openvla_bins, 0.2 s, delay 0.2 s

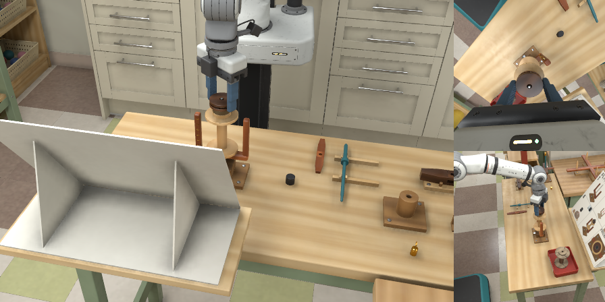R -11 -114 1147, 0 79 61, 67 45 -59, 55. Camera 830, 0 -79 -61

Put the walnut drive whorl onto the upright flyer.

128 130 130 128 128 128 105
